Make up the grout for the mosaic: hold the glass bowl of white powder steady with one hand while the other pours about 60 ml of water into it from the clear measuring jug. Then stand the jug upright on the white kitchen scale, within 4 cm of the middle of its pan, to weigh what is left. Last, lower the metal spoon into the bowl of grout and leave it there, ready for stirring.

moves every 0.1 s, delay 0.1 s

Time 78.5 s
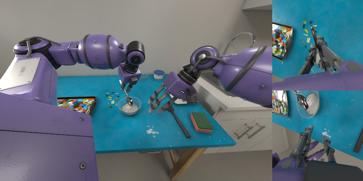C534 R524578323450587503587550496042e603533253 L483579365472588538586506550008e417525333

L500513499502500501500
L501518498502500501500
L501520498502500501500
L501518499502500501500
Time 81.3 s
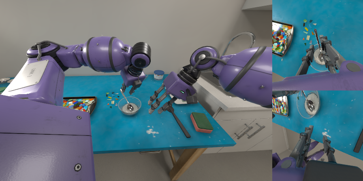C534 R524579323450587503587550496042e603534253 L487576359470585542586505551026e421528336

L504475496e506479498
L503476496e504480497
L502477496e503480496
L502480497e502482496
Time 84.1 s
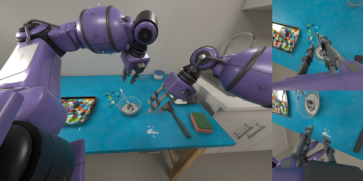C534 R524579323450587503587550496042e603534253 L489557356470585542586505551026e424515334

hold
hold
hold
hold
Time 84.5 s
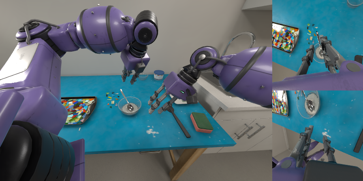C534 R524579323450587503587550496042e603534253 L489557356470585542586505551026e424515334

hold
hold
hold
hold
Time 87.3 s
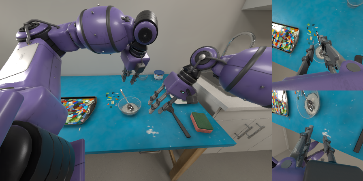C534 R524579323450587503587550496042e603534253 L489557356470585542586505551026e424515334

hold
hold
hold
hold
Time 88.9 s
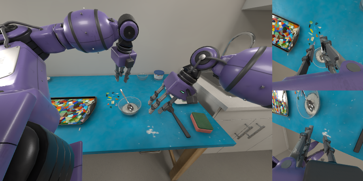C534 R524579323450587503587550496042e603534253 L477562367477594527577501564026e411516326

L467511529492489490500
L468511528492489490500e488505491
L469513528493489490500
L470516527494490491500
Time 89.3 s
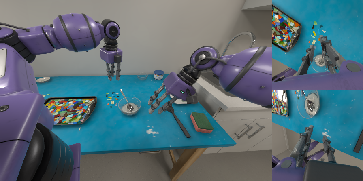C534 R524579323450587503587550496042e603534253 L462567380489599510564500577026e404517321

L471522525495492494500
L474529523496495496500
L476536521498497498500
L478540520
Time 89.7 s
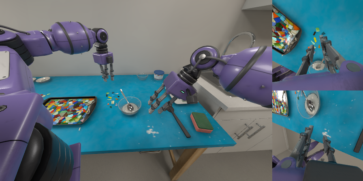C534 R524578323450587503587550496042e603533253 L450576391499600500554501584026e404518321

L481539516501500500500
L485537513
L490532508
L494528505
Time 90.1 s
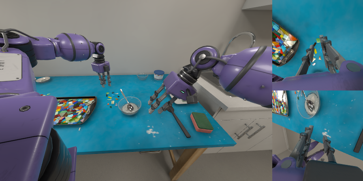C534 R524578323450587503587550496042e603533253 L441593399500600499553501585026e406519323

L497522502
L500517500
L501511500
L501507500
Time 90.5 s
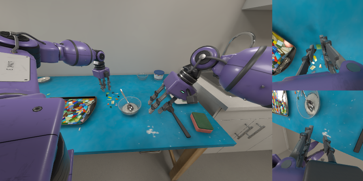C534 R524578323450587503587550496042e603533253 L439603400500600500553500584026e408520325

L500503500
hold
L500500500
hold
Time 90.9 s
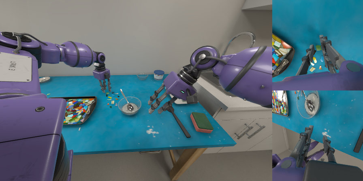C534 R524578323450587503587550496042e603533253 L439605400500600500554500584026e408521325

hold
hold
hold
hold
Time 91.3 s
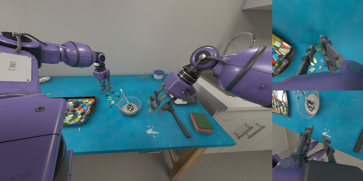C534 R524578323450587503587550496042e603533253 L439605400500600500554500584026e408520325

hold
hold
L500502500
L500504500
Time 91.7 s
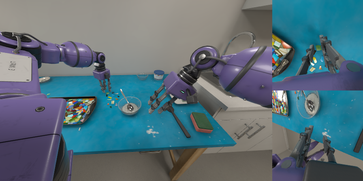C534 R524578323450587503587550496042e603533253 L439605400500600500554500584026e408520325

L500505500
L500505500
L500505500
L500505500
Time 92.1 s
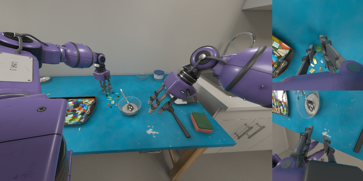C534 R524578323450587503587550496042e603533253 L439607400500600500553500585026e408521326

L500505500
L500505500
L500505500
L500506500
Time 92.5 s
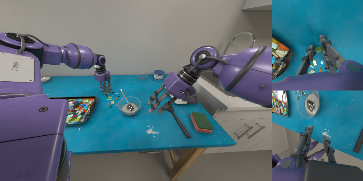C534 R524578323450587503587550496042e603533253 L439609400500600500553500585025e409521326

L500500500
hold
hold
hold
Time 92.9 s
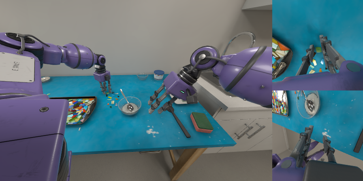C534 R524579323450587503587550495042e603533253 L439609400500600500554500584025e409521326

hold
hold
hold
L500501500
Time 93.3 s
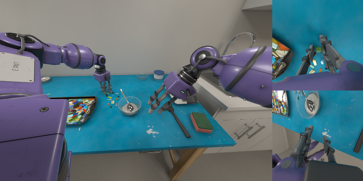C534 R524578323450587503587550496042e603533253 L439609400500600500554500584025e409521326

L500502500
hold
hold
hold
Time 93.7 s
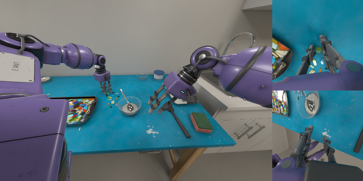C534 R524578323450587503587550496042e603533253 L439609400500600500554500584025e409521326

hold
hold
hold
hold
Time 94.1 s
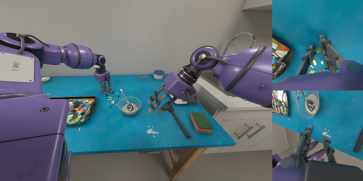C534 R524578323450587503587550496042e603534253 L439609400500600500554500584025e409521326

hold
hold
hold
hold
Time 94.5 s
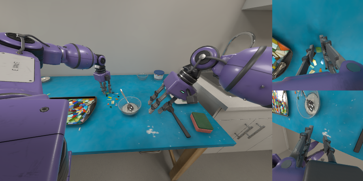C534 R524578323450587503587550496042e603534253 L439609400500600500554500584025e409521326

hold
hold
hold
hold
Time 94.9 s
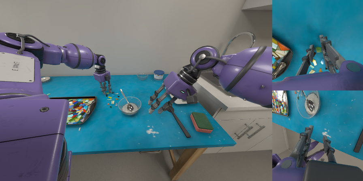C534 R524578323450587503587550496042e603534253 L439609400500600500554500584025e409521326

hold
hold
hold
hold
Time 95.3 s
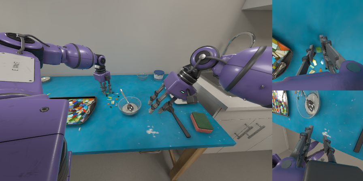C534 R524578323450587503587550496042e603534253 L439609400500600500554500584025e409521326

hold
hold
hold
hold
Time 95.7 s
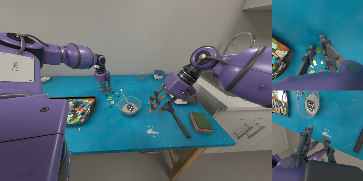C534 R524578323450587503587550496042e603534253 L439609400500600500554500584025e409521326

hold
hold
hold
hold
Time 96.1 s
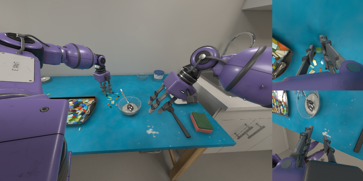C534 R524578323450587503587550496042e603534253 L439609400500600500554500584025e409521326

hold
hold
hold
L500502500500500500490
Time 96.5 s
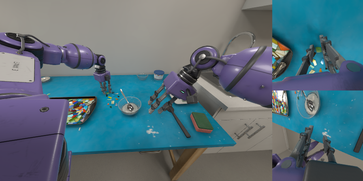C534 R524578323450587503587550496042e603534253 L439609400500600500554500584025e409521326

hold
L500501500
hold
hold
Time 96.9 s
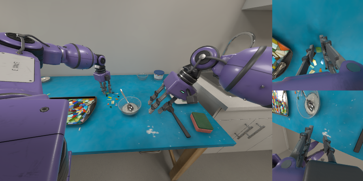C534 R524578323450587503587550496042e603534253 L439609400500600500554500584024e409521326

hold
hold
L500501500500500501495
hold
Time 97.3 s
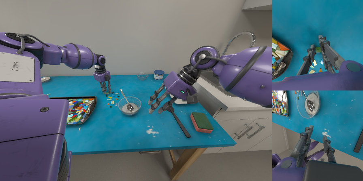C534 R524578323450587503587550496042e603533253 L439609400500600500554500584019e409521326

L500501500500500500500
hold
hold
hold
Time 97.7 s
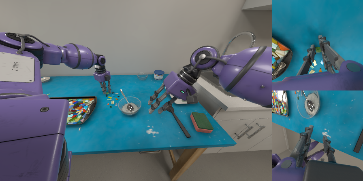C534 R524578323450587503587550496042e603533253 L439609400500600500553500585019e409521326

hold
hold
hold
L500499500
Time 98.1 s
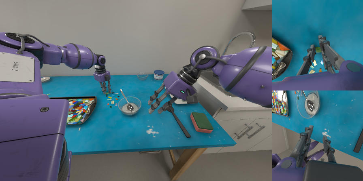C534 R524578323450587503587550496042e603533253 L439609400500600500553500585019e409521326

L500497500
L500494500
L500492500
L500493500
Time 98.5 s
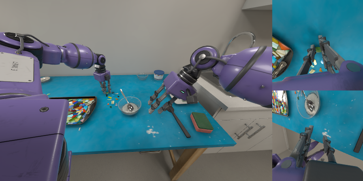C534 R524578323450587503587550496042e603533253 L439608400500600500554500584019e408521326

L500495500
hold
hold
hold
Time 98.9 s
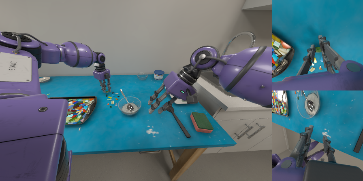C534 R524578323450587503587550496042e603533253 L439606400500600500554500584019e408520325

hold
hold
hold
hold
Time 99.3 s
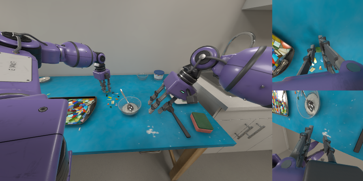C534 R524578323450587503587550496042e603533253 L439606400500600500553500585019e408520325

hold
hold
hold
hold
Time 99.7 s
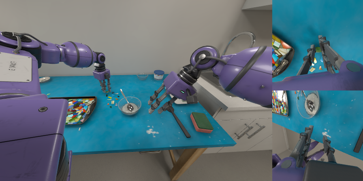C534 R524578323450587503587550496042e603533253 L439606400500600500553500585019e408520325

hold
hold
hold
hold
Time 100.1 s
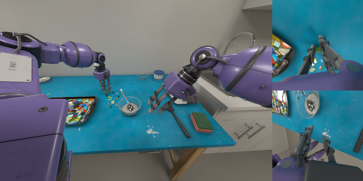C534 R524578323450587503587550496042e603533253 L439606400500600500553500585019e408520325

hold
hold
hold
hold
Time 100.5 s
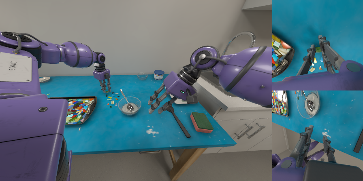C534 R524578323450587503587550496042e603533253 L439606400500600500553500585019e408520325

hold
hold
hold
hold
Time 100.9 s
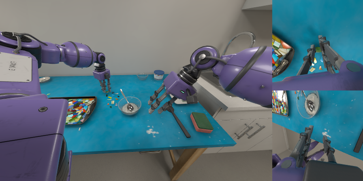C534 R524578323450587503587550496042e603533253 L439606400500600500553500585019e408520325

hold
hold
hold
hold
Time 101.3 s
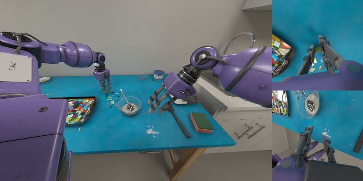C534 R524578323450587503587550496042e603533253 L439606400500600500553500585019e408520325

hold
hold
hold
hold
